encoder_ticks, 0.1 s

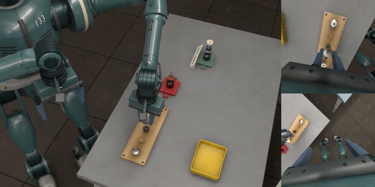R joints 112 15 -88 91 -69 98 -103, 416 -7 275, 0 0 -100, 0 -100 0, 110. L joints -58 142 40 97 115 -62 -13, 481 248 99, -2 1 -100, -81 -58 1, 29. Torso joints 389. Base. Camera 1055 -148 1046, -55 36 -76, 54 84 0
3317,2222,1052,3080,1263,3159,879,110,1388,3665,2506,3149,3356,1343,1895,29,389,0,0,2048

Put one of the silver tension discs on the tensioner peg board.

3318,2221,1053,3078,1264,3160,879,110,1333,3711,2549,3098,3353,1343,1912,0,388,0,0,2048
